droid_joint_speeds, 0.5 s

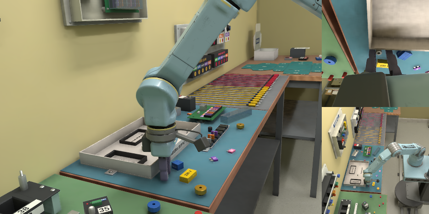R joints -45 54 -17 92 11 44 -10, 528 319 12, 0 0 -100, 26 -96 0, 21. Torso joints 521. Base. Camera 230 855 342, 47 -84 -27, -88 -47 -6

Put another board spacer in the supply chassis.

[0.00, 0.00, 0.00, 0.00, 0.00, -0.01, 0.00, 1.00, 0.000, 0.000, 0.000, 0.000]
